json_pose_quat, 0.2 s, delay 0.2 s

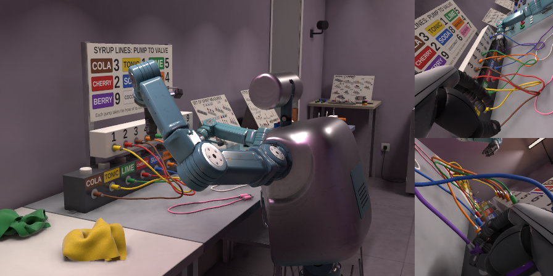R 656 -244 61, 22 53 -82, -8 85 52, 9, tips 16 33 124, 24 58 126, 5 57 125. L 423 369 288, 9 -17 -98, -58 79 -19, 25, tips 15 -27 124, 24 -67 126, 6 -67 125. Base. Camera -332 1512 520, 44 -88 -18, -89 -45 0
{"right": {"position": [0.656, -0.244, 0.061], "rotation": [0.118, -0.008, 0.954, 0.275], "gripper": 0.009, "thumb": [0.016, 0.033, 0.124], "index": [0.024, 0.058, 0.126], "middle": [0.005, 0.057, 0.125]}, "left": {"position": [0.423, 0.369, 0.288], "rotation": [0.015, -0.307, 0.947, -0.096], "gripper": 0.025, "thumb": [0.015, -0.027, 0.124], "index": [0.024, -0.067, 0.126], "middle": [0.006, -0.067, 0.125]}, "base": [0.000, 0.000, 0.000]}

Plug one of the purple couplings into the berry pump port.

{"right": {"position": [0.665, -0.245, 0.062], "rotation": [0.148, -0.012, 0.950, 0.276], "gripper": 0.000, "thumb": [0.016, 0.060, 0.113], "index": [0.021, 0.043, 0.120], "middle": [0.005, 0.044, 0.118]}, "left": {"position": [0.424, 0.369, 0.288], "thumb": [0.015, -0.026, 0.125], "index": [0.023, -0.067, 0.126], "middle": [0.006, -0.066, 0.125]}}
